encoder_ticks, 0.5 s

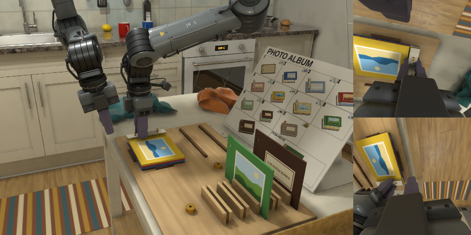R joints -15 -6 -23 105 11 -93 -9, 308 -39 907, -6 20 -98, 33 -92 -21, 0. L joints 45 19 -99 98 -70 -45 94, 243 44 863, 0 0 -100, -94 -34 0, 21. Torso joints 612. Base. Camera 1111 114 1283, -92 4 -40, 4 100 1
1876,1979,1784,3246,2173,990,1943,0,2561,2263,919,3165,1250,1535,3120,21,612,0,0,2048

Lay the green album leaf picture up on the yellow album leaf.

1876,1979,1784,3246,2173,990,1943,0,2560,2264,918,3162,1255,1534,3115,36,612,0,0,2048
